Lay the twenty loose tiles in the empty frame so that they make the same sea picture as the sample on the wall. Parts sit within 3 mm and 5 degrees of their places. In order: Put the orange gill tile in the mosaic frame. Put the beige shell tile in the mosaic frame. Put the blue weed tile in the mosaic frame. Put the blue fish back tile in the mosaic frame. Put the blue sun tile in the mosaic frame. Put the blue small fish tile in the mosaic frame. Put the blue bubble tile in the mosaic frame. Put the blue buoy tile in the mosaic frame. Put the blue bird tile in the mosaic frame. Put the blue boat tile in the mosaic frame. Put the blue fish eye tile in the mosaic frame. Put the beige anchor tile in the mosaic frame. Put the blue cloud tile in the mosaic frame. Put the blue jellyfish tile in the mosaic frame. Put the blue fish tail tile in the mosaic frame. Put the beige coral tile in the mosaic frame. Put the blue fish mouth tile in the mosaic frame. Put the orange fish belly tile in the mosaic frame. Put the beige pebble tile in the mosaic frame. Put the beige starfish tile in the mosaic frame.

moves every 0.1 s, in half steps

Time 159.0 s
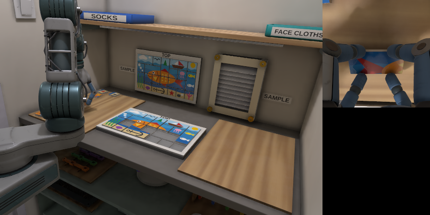C522 R416601493500600500592500540055t500463656i537500656m500537656r462500656e428503429

R621498444500450500500
R621500444499448498500
R620500442499448498500
R618500443499448498500
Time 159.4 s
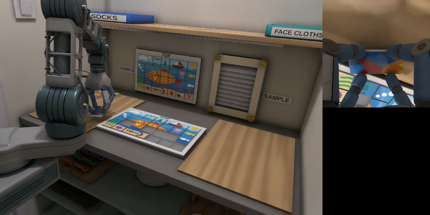C522 R441601481500600501571500570055t500463656i537500656m500537656r462500656e436502417

R620500442499448498500
R621500444499448498500
R621500444499448498500e537508469
R621500444499448498500
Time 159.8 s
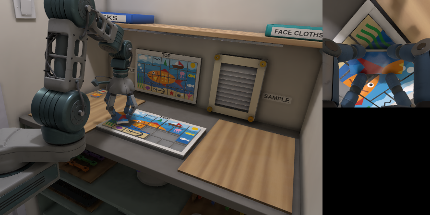C522 R466601470500600500541500591055t500463656i537500656m500537656r462500656e443503409

R620498442500450500500
R619498445500450500500
R618502446499448498500
R613504447499448498500
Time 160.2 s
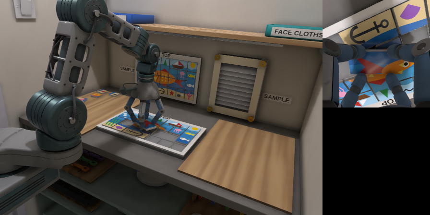C522 R492601458499600500505500600055t500463656i537500656m500537656r462500656e452505406

R598508454500450497500
R580510463500456497500
R554508475500468497500
R529504488500480500500
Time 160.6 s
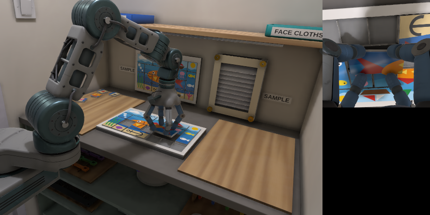C522 R509603449500600500474500597055t500463656i537500656m500537656r462500656e460508405

R511502494
R502500499499498498500
hold
hold
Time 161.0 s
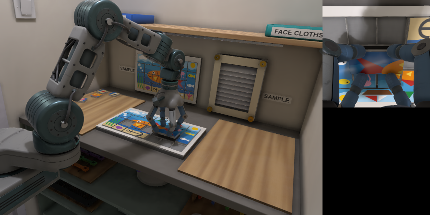C522 R510603449500600500471500596055t500463656i537500656m500537656r462500656e461509405

hold
R500504500
R499510498
R499512498
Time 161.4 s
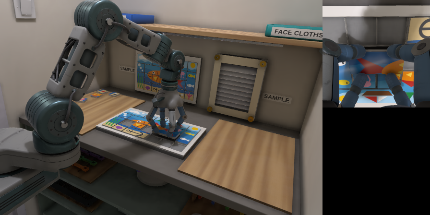C522 R510604449500600500471500596055t500463656i537500656m500537656r462500656e461509405

R497510500t500512496i480500493m500480492
R498508501t500507498i486500496m500486496r514500496
R500506500t500498500i499500499m500499499r501500499
R500500500t500491501i508500501m500508501r492500501
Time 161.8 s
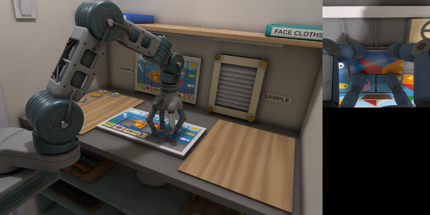C522 R510606449500600500471500596055t500463656i537500656m500537656r462500656e462509406

R500496500t500490501i510500501m500510501r490500501
R500496500m500510501
Rt500497501i505500501m500505501r495500501
Rr499500500
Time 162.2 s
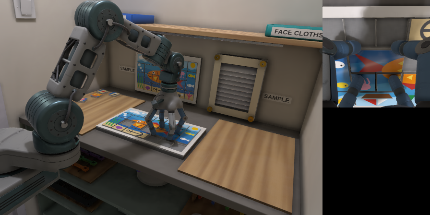C522 R510605449500600500471500596075t500453658i547500658m500547658r453500657e461509405

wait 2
R500496500t500505500i495500500m500495500r505500500
R500492500
R495486504t500506500i495500500m500494500
R489482509t500501500i499500500m500499500r501500500
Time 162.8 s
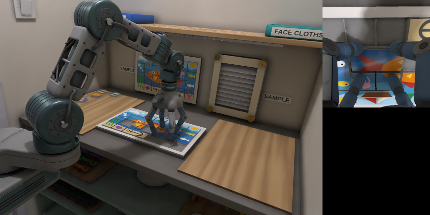C522 R510604449500600500471500596066t500458658i543500658m500543658r458500657e461509405

R470484523500504500500t500505498i493500498m500492498r507500498
R450490539500506500500t500502500i497500500m500498500r503500500
R424496559500508500500t500506498i492500498m500492498r507500498e472494517
R407498575500510500500t500509498i487500497m500487496r512500497
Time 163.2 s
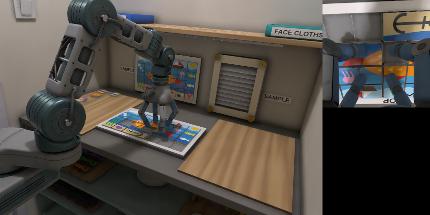C522 R500601457501600500474500597057t500462657i538500657m500538657r462500657e456507407

R393500584501512502500t500499501i501500501m500502501r499500501
R387500589501510502500
R387500589500510500500t500494502
R387500589500510500500m500504501r496500501
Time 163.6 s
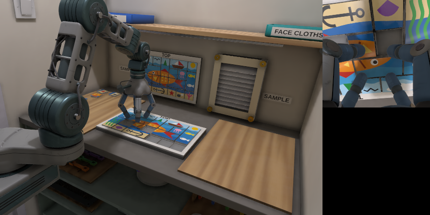C522 R477601474501600500482500598058t500461658i538500657m500538658r462500657e448506415

R385500590501510502500
R387500589501510502500
R387500589501510502500
R388500590500510500500e465518568
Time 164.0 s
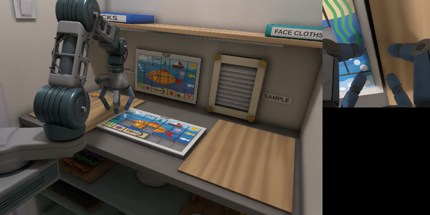C522 R453601493500600500490500599060t500461658i539500658m500539658r461500657e441506428

R387500589500510500500
R385500587501512502500
R385500590501512502500
R388502590501510502500
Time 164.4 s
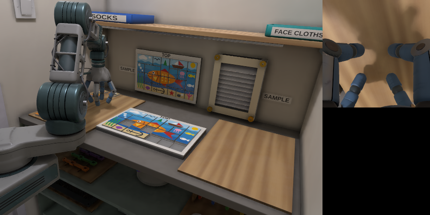C522 R429601512500600500498500600060t500461658i539500658m500539658r461500657e431511444

R391504585500510500500
R398508580502510499500
R415512566503508500500
R437512549503508500500
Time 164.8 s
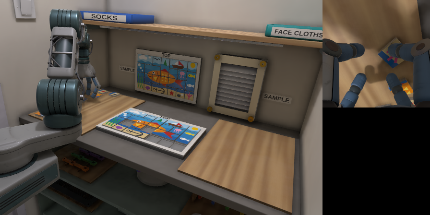C522 R408603528501600499505501600060t500461658i539500658m500539658r461500657e419517460

R464510528
R481506515
R495502507501500502500
hold
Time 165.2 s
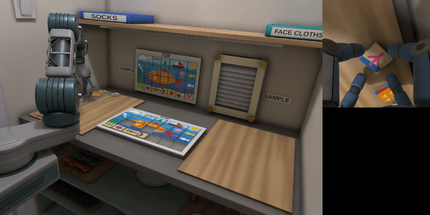C522 R402604532500600500508500600060t500461658i539500658m500539658r461500657e416519464

hold
hold
hold
R499508498
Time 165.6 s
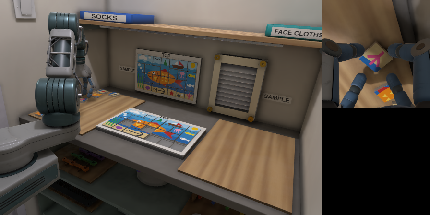C522 R402604532500600500508500600060t500461658i539500658m500539658r461500657e416519464

R499516498
R500520497
R502518499t500506500i494500500m500494500r505500500
R500514500
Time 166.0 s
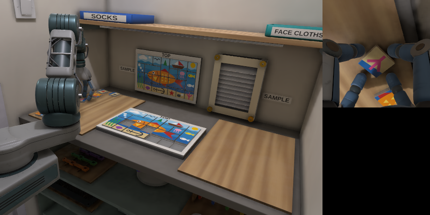C522 R402608532500600500508500600055t500463658i537500658m500537658r463500657e416520465

R500510500r505500500
Rt500506500i494500500m500494500r505500500
Rt500506500i494500500m500494500r505500500
Rm500494500r505500500
